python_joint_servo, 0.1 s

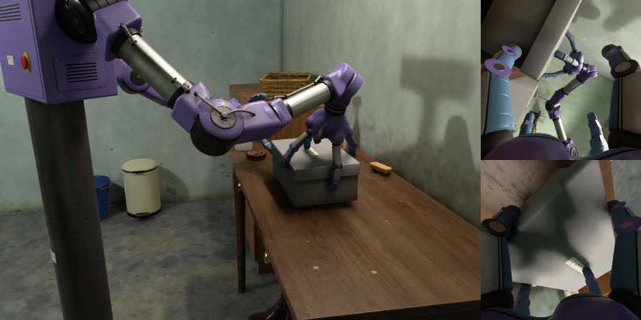R joints 18 43 82 103 -118 -25, 584 -473 122, 14 36 -92, 43 82 38, 177, tips 0 -108 179, 115 -3 176, 2 88 181, -101 -5 179. L joints 50 -18 21 -135 103 -66, 619 -238 190, -23 -97 -4, 93 -24 28, 195, tips 0 110 179, 108 1 179, 0 -110 179, -110 0 179. Camera -421 -1214 516, 65 70 -30, 73 -68 -2
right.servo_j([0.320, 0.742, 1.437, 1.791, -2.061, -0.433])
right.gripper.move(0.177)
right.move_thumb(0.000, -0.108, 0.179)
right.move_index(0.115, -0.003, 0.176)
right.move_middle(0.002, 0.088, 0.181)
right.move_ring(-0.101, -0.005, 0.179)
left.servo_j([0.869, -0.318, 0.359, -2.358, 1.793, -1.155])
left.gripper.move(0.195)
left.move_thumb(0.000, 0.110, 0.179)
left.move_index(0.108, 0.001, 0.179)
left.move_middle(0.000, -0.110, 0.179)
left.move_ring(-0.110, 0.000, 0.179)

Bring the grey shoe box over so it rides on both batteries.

right.servo_j([0.312, 0.734, 1.434, 1.773, -2.031, -0.448])
right.gripper.move(0.161)
right.move_thumb(-0.001, -0.097, 0.182)
right.move_index(0.097, -0.002, 0.182)
right.move_middle(0.002, 0.086, 0.181)
right.move_ring(-0.083, -0.004, 0.182)
left.servo_j([0.881, -0.317, 0.292, -2.300, 1.787, -1.213])
left.move_index(0.097, -0.001, 0.183)
